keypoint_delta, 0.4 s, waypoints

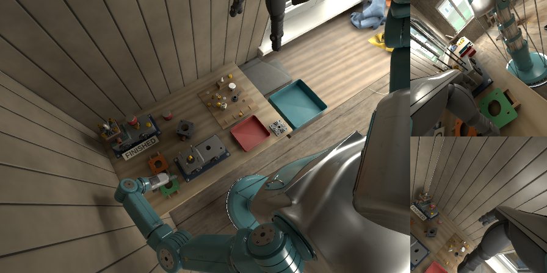R 89 276 328, 0 100 0, -59 0 81, 96, tips 15 -12 123, 21 106 124, 4 106 125. L -212 915 106, 3 100 1, -83 3 -56, 70, tips 15 11 123, 15 -104 124, 6 -44 74. Base. Camera 993, -3 94 35, 100 3 0

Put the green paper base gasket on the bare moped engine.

R500500500 L503564502491499504505500499t500501500i500500500m500500500 B500500500
